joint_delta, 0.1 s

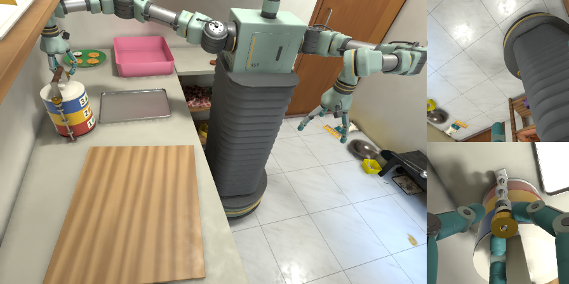R joints 64 118 -80 53 -105 104 37, 7 -820 209, 0 0 -100, 71 71 0, 32, tips 0 -23 146, 21 12 146, -21 12 147. L joints 102 32 -89 112 -116 114 -48, 438 114 237, 0 0 -100, 0 -100 0, 142, tips 0 82 147, 71 -41 147, -71 -41 147. Torso joints 362. Base. Camera 987 -434 732, -70 20 -69, 18 98 10

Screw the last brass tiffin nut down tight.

R499500501501499501520493t500504500i496498500m504498500 B500500500
